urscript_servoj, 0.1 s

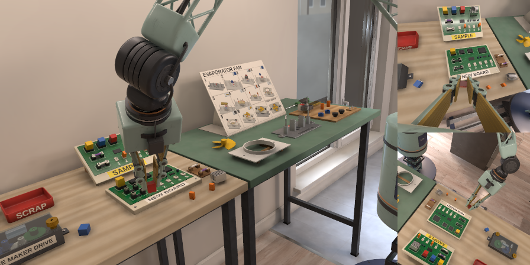R joints 18 46 93 139 -51 122, 773 -417 97, -18 -48 -86, -94 35 0, 20. Torso joints 119. Base. Camera 1129 230 446, -60 -74 -31, -75 65 -8
servoj([0.3097, 0.8099, 1.6152, 2.4281, -0.8854, 2.1221])
rq_move(226)
set_torso([0.119])
set_base([0.000, 0.000, 0.0000])

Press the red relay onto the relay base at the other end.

servoj([0.3757, 0.7700, 1.6842, 2.3485, -0.7846, 2.0360])
rq_move(255)
